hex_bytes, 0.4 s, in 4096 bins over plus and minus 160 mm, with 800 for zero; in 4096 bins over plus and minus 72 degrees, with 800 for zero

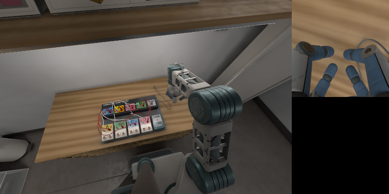R 221 619 348, 25 97 -9, -91 26 33, 41, tips 0 -30 157, 21 0 157, 0 30 157, -22 0 157. Base. Head 78 60. Camera 696, 0 87 50, 100 0 0

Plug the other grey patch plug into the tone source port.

8008008008008008008EE80080080080080080080094C828800800800800800800800800
